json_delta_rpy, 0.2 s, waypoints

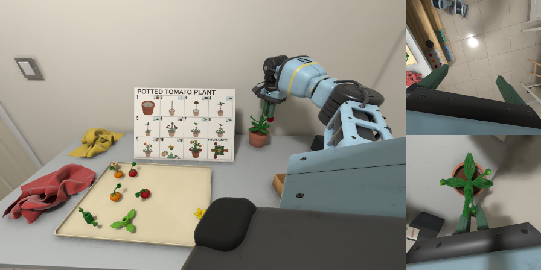R 260 -825 146, -5 -11 -99, 92 -40 0, 13. L 412 339 412, 0 0 -100, 0 100 0, 110. Base. Head -60 32. Camera 175 -78 463, 42 -74 -53, -87 -50 0

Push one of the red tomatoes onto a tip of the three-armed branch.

{"right": {"position": {"x": 0.9, "y": 0.4, "z": -2.8}, "rotation": {"roll": 0.0, "pitch": 0.1, "yaw": 0.0}, "grip": 0.26}, "left": {"position": {"x": 0.5, "y": 0.2, "z": -0.4}}}
